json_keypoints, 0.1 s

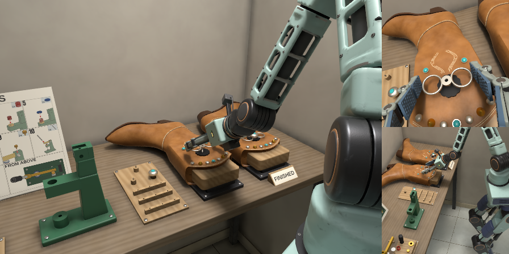R 518 -238 913, 76 -23 -61, -30 -95 0, 87. Base. Camera -23 380 1345, 63 -65 -42, -72 -69 0
{"arm": {"points": [427.0, -209.9, 986.3, 533.6, -186.6, 913.0, 501.6, -289.2, 912.7]}, "base": [0.0, 0.0, 0.000]}

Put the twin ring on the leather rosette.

{"arm": {"points": [427.0, -209.9, 984.4, 532.2, -191.2, 911.0, 503.1, -284.6, 910.7]}}
